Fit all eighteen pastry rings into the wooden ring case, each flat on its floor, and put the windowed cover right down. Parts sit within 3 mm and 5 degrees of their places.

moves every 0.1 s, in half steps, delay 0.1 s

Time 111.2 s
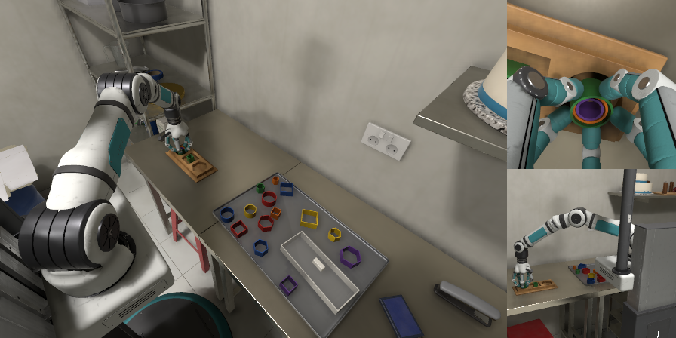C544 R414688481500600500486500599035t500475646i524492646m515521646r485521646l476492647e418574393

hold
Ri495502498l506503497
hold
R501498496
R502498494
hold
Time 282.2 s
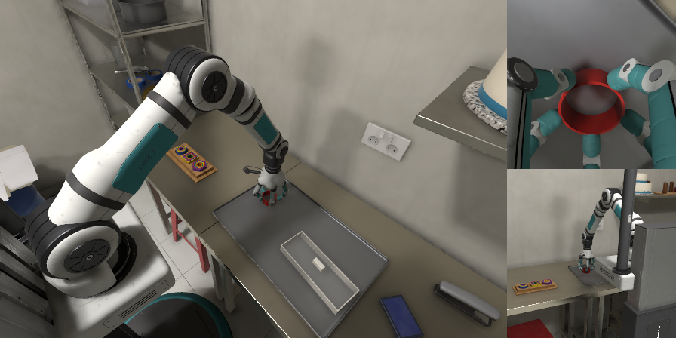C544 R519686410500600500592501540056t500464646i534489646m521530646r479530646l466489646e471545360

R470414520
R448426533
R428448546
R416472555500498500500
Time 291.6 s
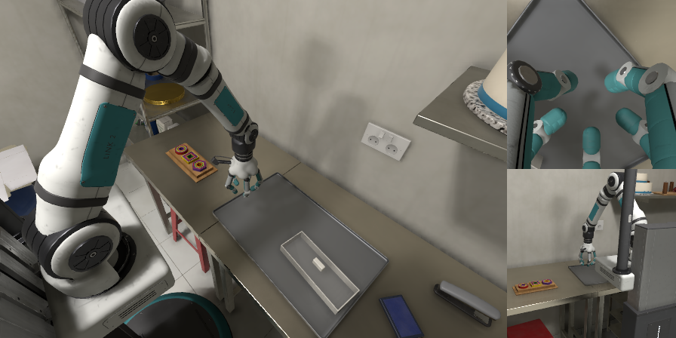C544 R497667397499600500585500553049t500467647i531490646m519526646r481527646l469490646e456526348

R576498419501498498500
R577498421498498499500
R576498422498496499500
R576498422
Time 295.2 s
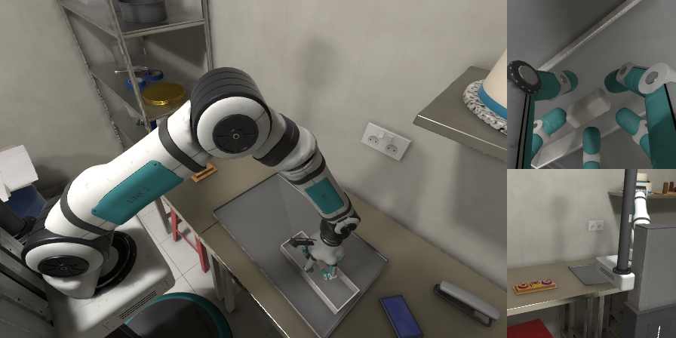C544 R555684339500600500581500559049t500467647i531490646m519526646r481527646l469490646e491544324

Rt500510500i491503500m495492500r505492500l509503500
Rt500511500i489503500m494491500r507491500l499500500
Rt500511500i499500500m493490500r507491500
Rt500511500i501499499m493490500r507491500l498499499
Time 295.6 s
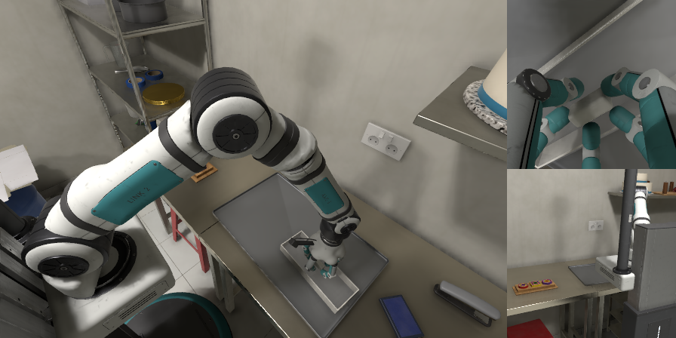C544 R555684339500600500581500559028t500479647i524492648m513518647r486519647l471491647e491544324

R498500499t500506500m497496500r503496500
Rt500501500m497496500r503495500
Rt500504498i495502499m497495497r502496498l505501499
Rt500509495i488504495m493490493r506491494l511503496
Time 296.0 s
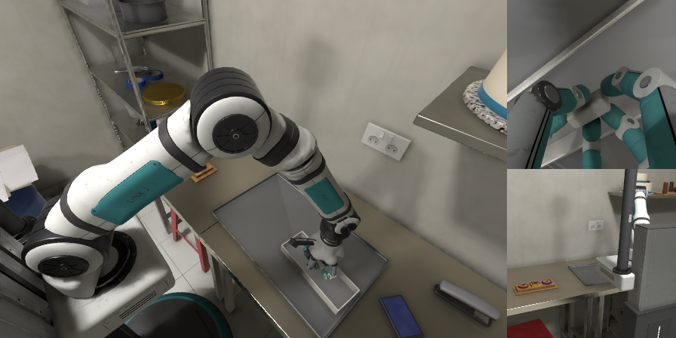C544 R555684339500600500581500559016t500484648i525492646m509513648r491513647l470491646e491544324

Rt500514492i483506492m490486489r509487490l516505493
Rt500514492m491485489r509487490l516505493
R498488499i485504493m492486490
R498470499m493486491r507487491
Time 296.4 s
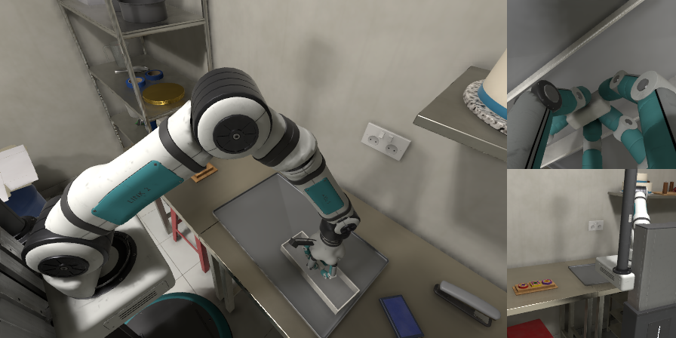C544 R555684339500600500581500559012t500485647i523493646m507512646r493512646l472492646e491543324

R496446502
R488422509
R475414524
R456420542500498500500i485503493m494486491r506487492
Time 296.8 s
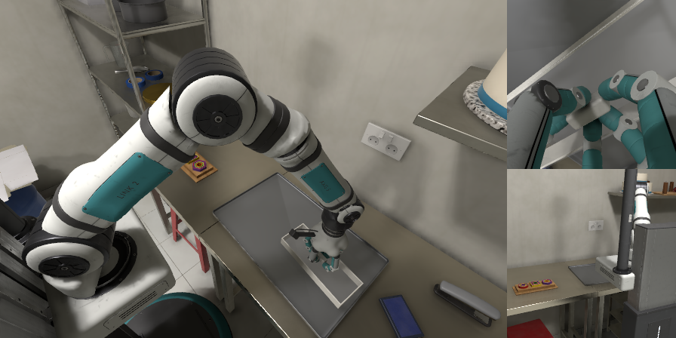C544 R553670341500600500581500559012t500485647i523493646m507512646r493512646l472492646e483534323

R440442560
R430468570500498500500
R425488573
R422496574502496501500
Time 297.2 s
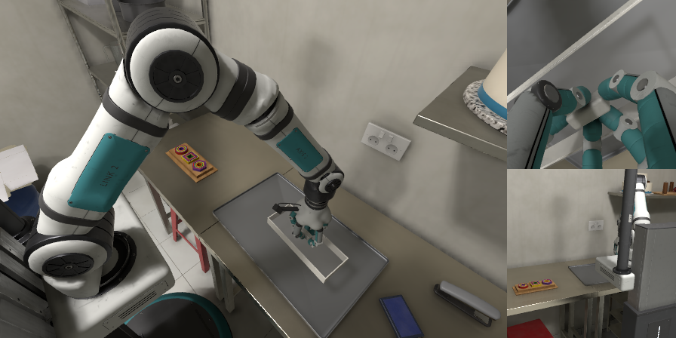C544 R539662356501600500580500560012t500485647i523493646m507512646r493512646l472492646e472527328

R422498574r505487492l516504493
R423498575
R423498575500498503500
R425496573m495485491r504487492
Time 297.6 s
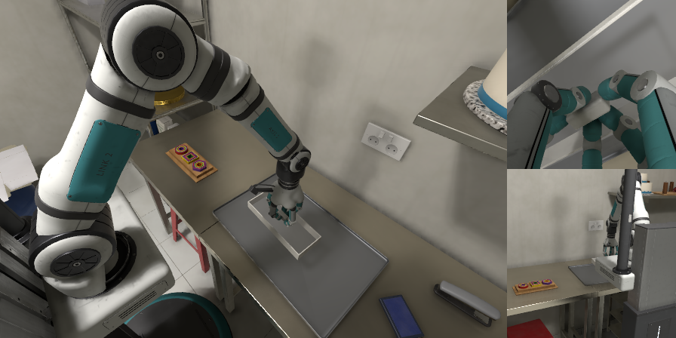C544 R522662372500600500579500562012t500485647i523493646m507512646r492512646l472492646e464524335

R425496573500498500500
R422498574500496500500
R423498575
R425498573502498501500
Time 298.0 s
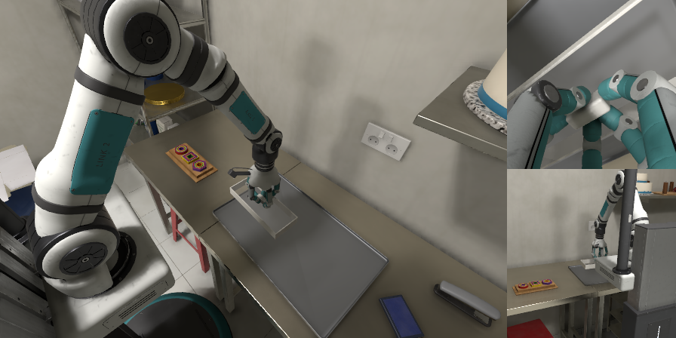C544 R505662389500600499577500563012t500485647i523493646m508511646r492512645l472492646e457523342

R425498573m496486492r504487493
R425498573502498501500
R426496575502496501500
R425498573
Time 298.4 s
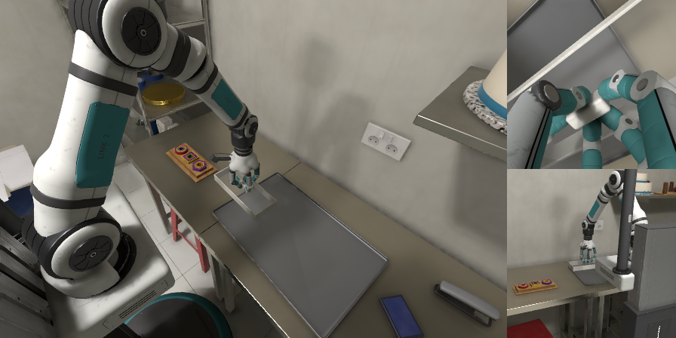C544 R489662406500600499576500565012t500485647i523493646m508511646r492512646l472492646e450524349

R425498573502498501500
R425496573502498501500r503487493
R425496573
R423498572502498501500
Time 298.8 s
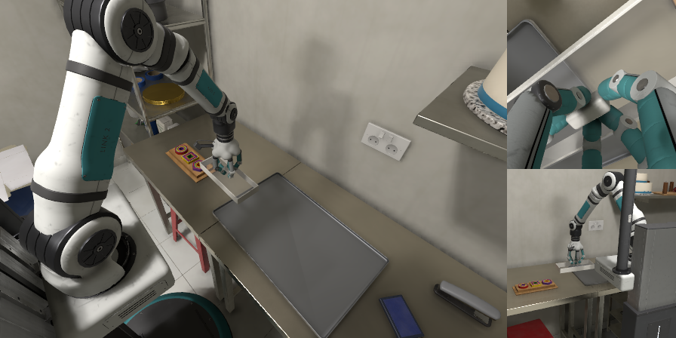C544 R473662422500600500576500566012t500485647i523493646m508511646r492512646l472492646e444526357

R425498573502496501500
R425498573
R425496573
R425496573502498501500t500514492i484503492m497486493r502487493
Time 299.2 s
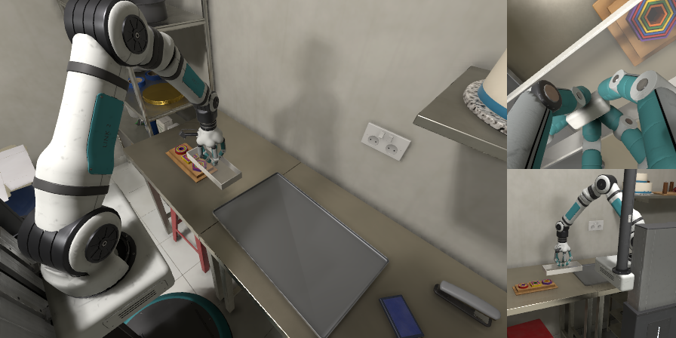C544 R456662439500600500574500567012t500485647i523493646m508511646r492512646l472492646e437531365

R425496573
R425498573502496501500
R426502572
R424508571
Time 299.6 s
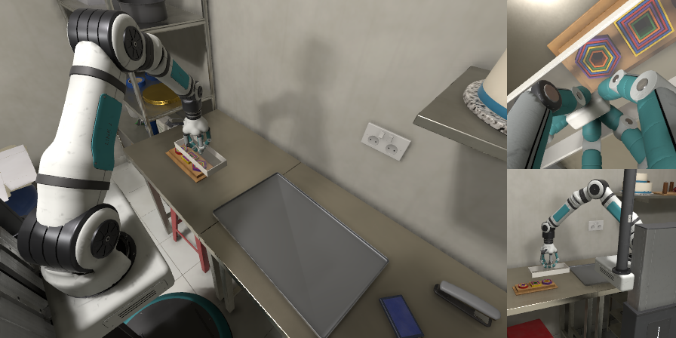C544 R440662456500600500573500568012t500485647i522492646m508512646r492512646l472492646e430539374

R432524564501498498500
R445546554
R464556535m498486493r501487494l517504492
R482550517
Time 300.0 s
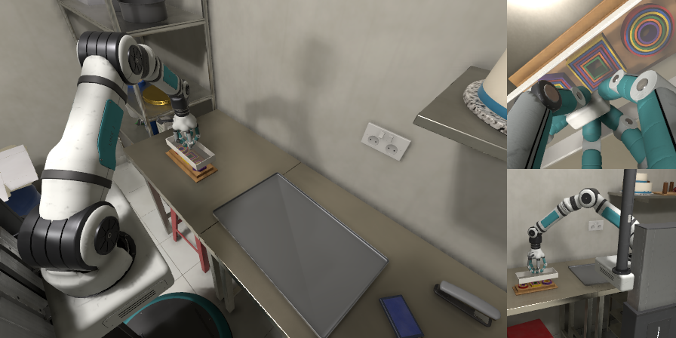C544 R428671468501600499572500569012t500485647i522492646m508512646r492512646l472492646e424551383

R496530502
R500510497502500501500
hold
R500498497
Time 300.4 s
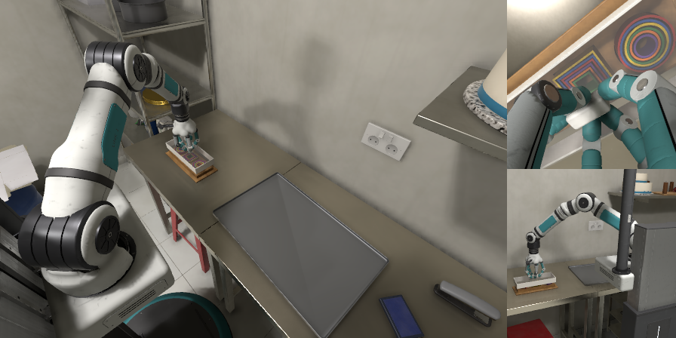C544 R427676468500600500572500569013t500485647i522492646m508512646r492512646l472492646e424554385

hold
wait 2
R502496494
hold
hold
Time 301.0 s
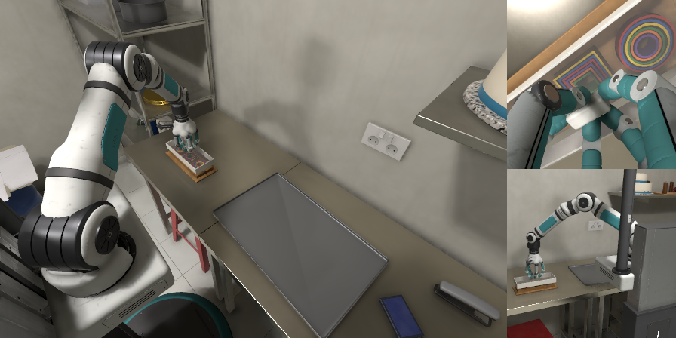C544 R427676468500600500572500569013t500485647i522492646m508512646r492512646l472492646e424553384

hold
R500496497499500502500
R501500498498500503500m499486493r500487494l517503492
R503504500496500505500
R502506497
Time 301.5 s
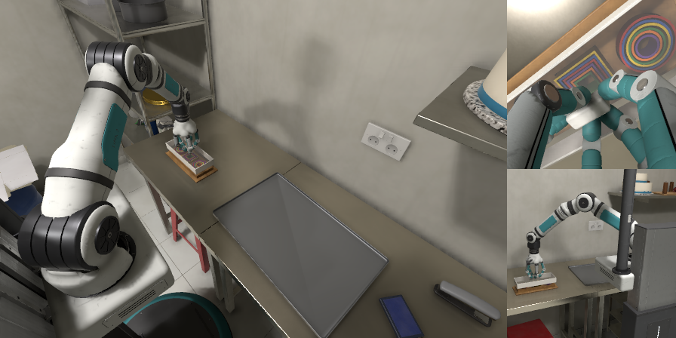C544 R427676468499600499572502569013t500485647i523492646m508511646r492512646l472491646e425555385

R502506497
R500506497
R500508497
R500508497
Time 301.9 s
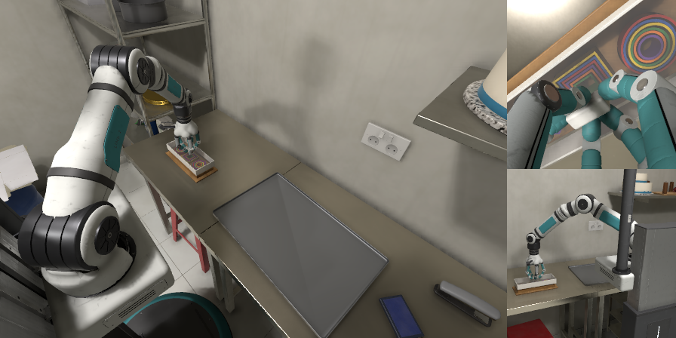C544 R428678468498600498572503569013t500485647i523492646m508511646r492512646l472491646e425556386

R500508497
R500508497
R500506497t500515491m500487494r500488494
R500506497
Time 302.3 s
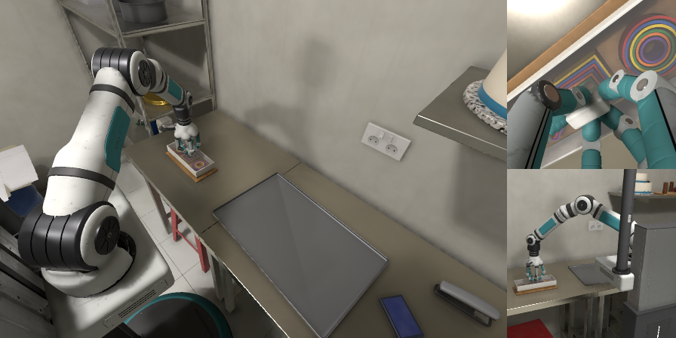C544 R428681468498600498572503569013t500485647i523493646m508511646r492512646l472491646e425558387

R500506497
R500508497
R501506498
R501504496
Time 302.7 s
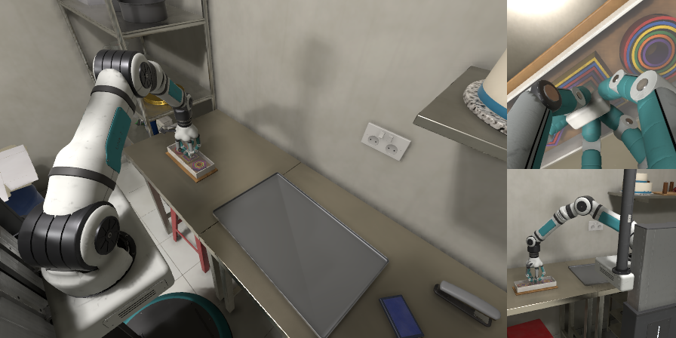C544 R428683468498600498572503569013t500485647i523493646m508512646r492512646l472491646e425559387

R501502496
R500500497i483502491r500488495
R500500497
hold
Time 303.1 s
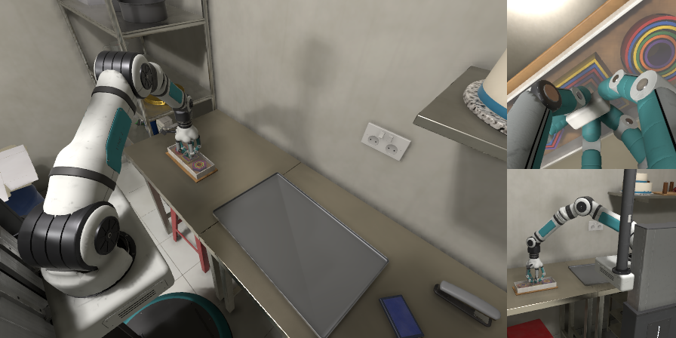C544 R428684468498600498572503569014t500484647i523492646m508512646r492512646l471491646e426559388

hold
Rt500508496i491501496m499494497r500494498l508502497
Rt500501500i499500500m500499500r500499500l501500500
Rt500499500i501500500m501500500r500501500l499500500
R500502497m501500500r499501500
Rt500499499i500500499m501501499
Ri501499500m502501500r498501500l499500500
Rt500495500i505498500m504505500r496504500l496498500
Rt500487499i510497500m510511500r491510500l491496500
Rt500482499i512497500m513516500r488515500l486494500
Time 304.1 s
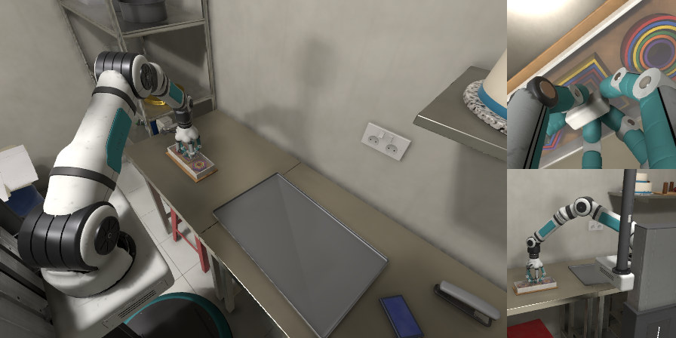C544 R428684468498600498572503569020t500481646i527491646m510515645r490515645l468490646e426560388

Rt500483499i510497501m514517500r487517500l483494500
Rt500493500m511514500r489515500l485495500
Rt500500501i502499501m508510501r492511501l489496500
Rm504506501l498499500
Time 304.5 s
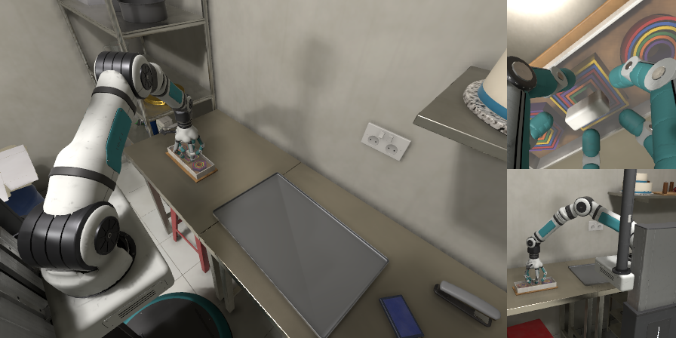C544 R428684468498600498572503569061t500463646i537488646m524532645r477531645l451484646e425560388

Rm502503501r498503501l505502500
Rt500501500m500500501r500500501l508503500
Rm499499502r501499502l507503501
Rm498498502r502498502l505502501
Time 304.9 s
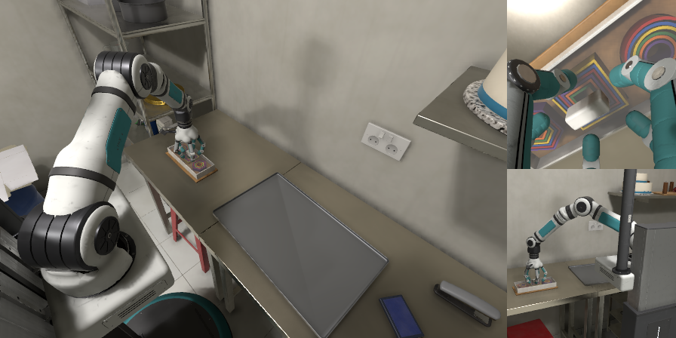C544 R428684468498600498572503569063t500466647i537488647m525534646r475534645l455485646e425559388

Rm497497502r503497502l504501501
Ri499501500m496496501r504496501l504501500
Ri498501500m495496500r504496501
Ri497501500m495496500r504496500l503501500
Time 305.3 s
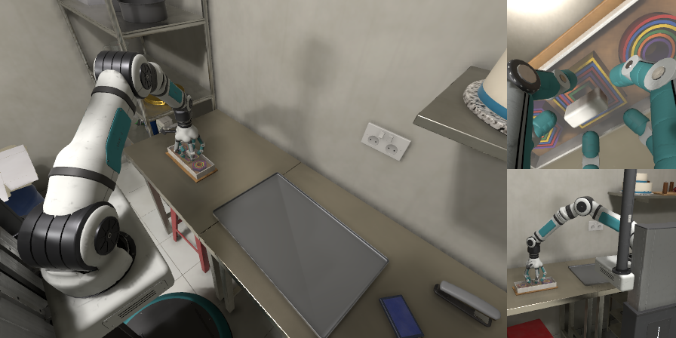C544 R428683469498600499572502569058t500466647i537488647m523531648r477531647l460487647e425559388

Ri497501500m496497500r504496500l503501500
R499494494i497501500m499498499l503501500
R499478494l503501500
R499448494r501499499l503501500
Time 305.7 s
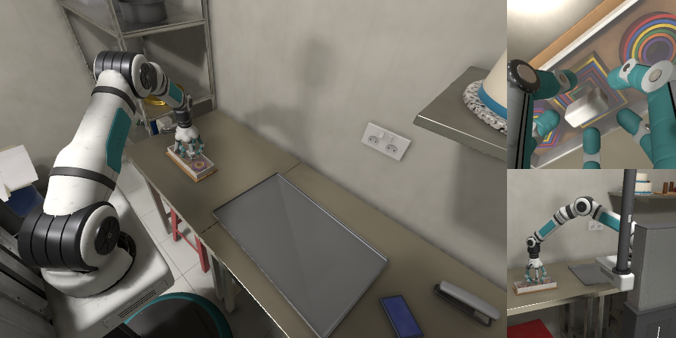C544 R428683468498600498572503569051t500466647i534489647m519527647r481527647l463488647e425558387

R499420492i499500500r499501499l503501500
R499404482m501501500l503501500
R499400464l503501500
R498408449
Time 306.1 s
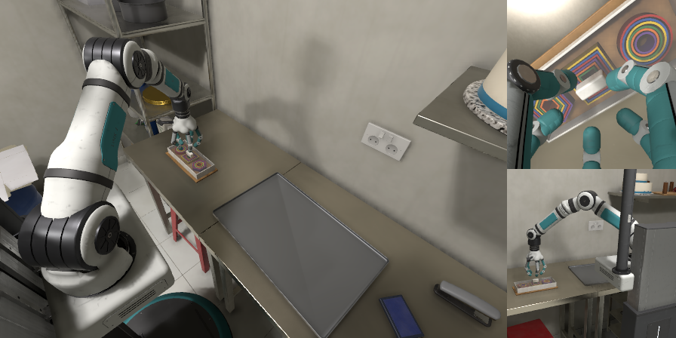C544 R428666466498600498572503569051t500466647i533489647m520527646r481527646l466489647e425545379

R497422435
R497440435
R498458449
R498478469
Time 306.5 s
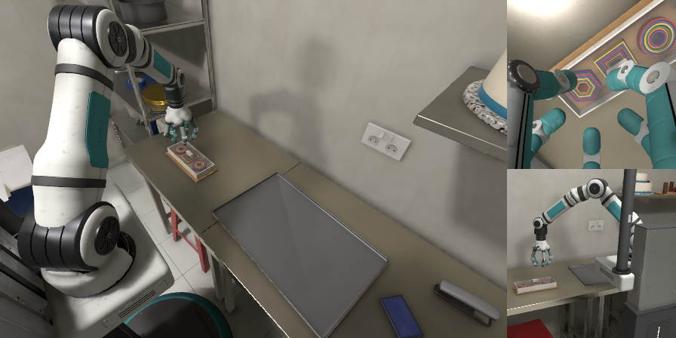C544 R427651453498600499572503569052t500466646i532489647m520528647r480528646l468490647e425532367

R499492484
hold
R500498497
hold
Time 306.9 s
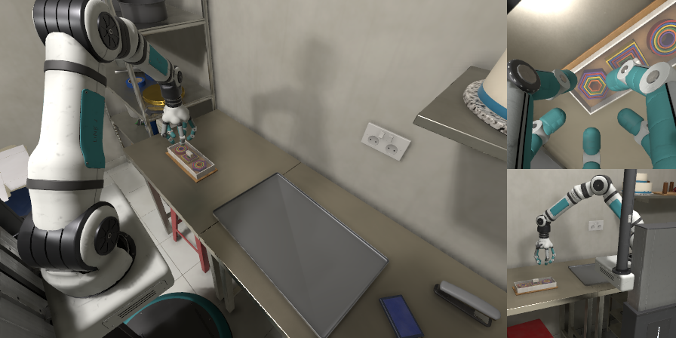C544 R427649451498600498572503569052t500466646i532489647m520528647r480528646l468490647e425531366

hold
hold
hold
hold
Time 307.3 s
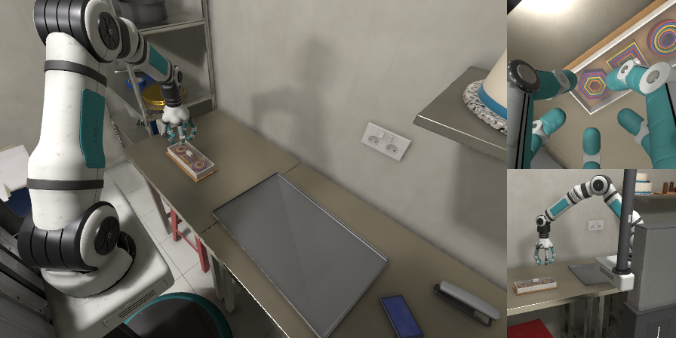C544 R427649451498600498572503569052t500466646i532489647m520528647r480528646l468490647e425531366

hold
hold
hold
hold
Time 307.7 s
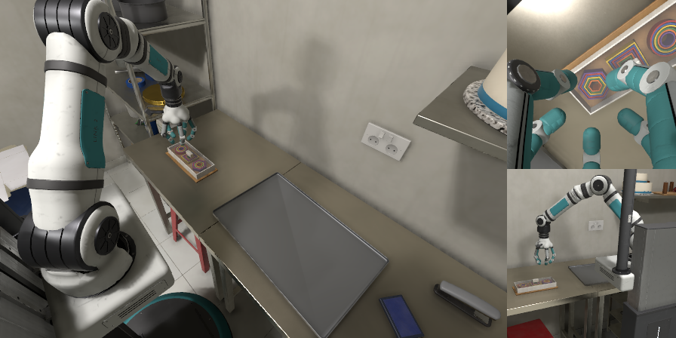C544 R427649451498600498572503569052t500466646i532489647m520528647r480528646l468490647e425531366

done
